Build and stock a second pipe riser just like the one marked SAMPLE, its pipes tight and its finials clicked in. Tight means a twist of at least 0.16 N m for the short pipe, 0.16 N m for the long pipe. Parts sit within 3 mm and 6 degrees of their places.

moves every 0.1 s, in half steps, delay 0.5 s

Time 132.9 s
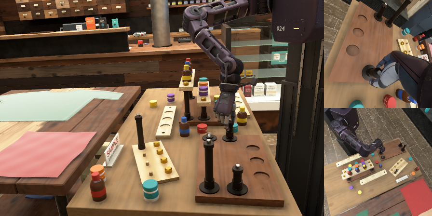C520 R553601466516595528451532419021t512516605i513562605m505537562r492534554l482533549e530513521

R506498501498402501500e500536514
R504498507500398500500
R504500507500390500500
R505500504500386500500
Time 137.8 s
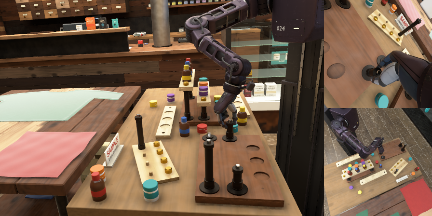C520 R553601466532595503406532488011t512522605i513555605m506538552r491535547l482535543e532522522

R502498499500502500500
hold
Rt504516496i502486496r500501500
hold
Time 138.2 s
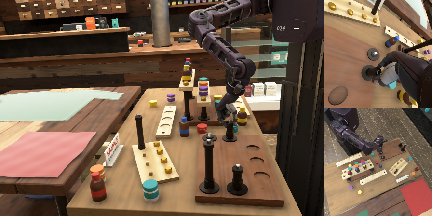C520 R553601467526595483420531552012t512522605i513555605m506538552r491535547l482535543e535517513

Rt503512497i502490497
R502500499500494500500t501504499i501496499r500499500
R500500500500486500500t500499500i500501500r500499500
R501500497500464500500t500497500i500503500
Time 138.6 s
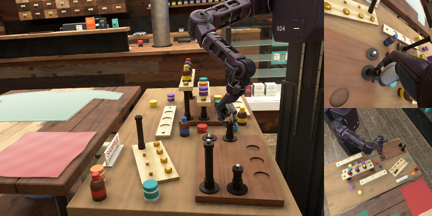C520 R553601466526595482421531553012t512522605i513555605m506538552r491535547l482535543e535517512

R501500497500440500500t500495500i500505500e496480500
R501498494500416500500t500495500i500506500m500499504r500500501l500498502
R501498494500400500500i500504500m500498506r500499505l500498505
R502498496500392500500t500499500m500499507r500500504l500499503e489486521
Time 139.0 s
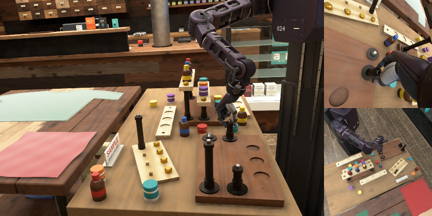C520 R553601466526595483421531552012t512522605i513556605m506538552r491536547l482535543e535517512

R504500495500390500500m500500506r500499503l500500502e486498535
R504500495500390500500r500500502l500500501e486508542
R505500497500390500500m499500503e488508538
R505498497500390500500r500500502l500500501e490500530
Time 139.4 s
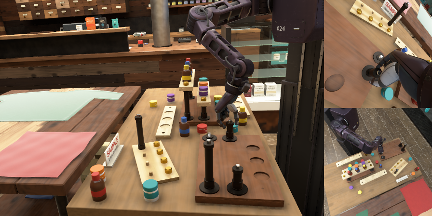C520 R553601466531595497405531509020t512516605i513561605m506537554r491535548l482534544e534513513

R508498497500390500500l501500501e494500520
R508498497500388500500r500500502l501500501e495498515
R506500499500388500500l501500501e498500508
R504500500500390500500l500500501
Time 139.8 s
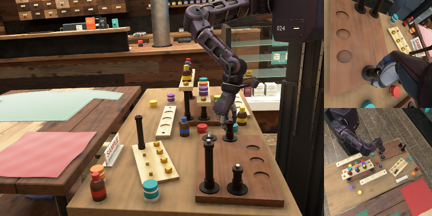C520 R553601466524595520428532439021t512516605i513562605m506537561r492534552l481533547e531512519

R506500501500392500500l500500501
R507498500498394501500r500499501l500500501e504494483
R506498501500396500500e503524501
R506500506500392500500
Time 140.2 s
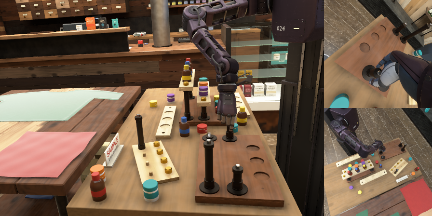C520 R553601466506595531483532407021t512516605i513562605m505536562r492534554l482533548e530512523

R503500505500390500500
R505500504500388500500
R505500504500390500500e513510471
R502498503500406500500
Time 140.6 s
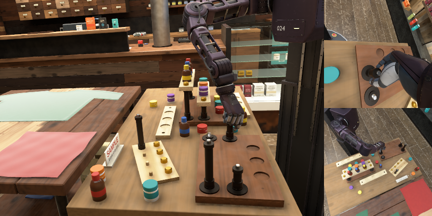C520 R553601466479595524560532427021t512516605i513562605m505536562r492534555l482533549e530509520

R501498502501428502500
R503500501501458502500
hold
hold
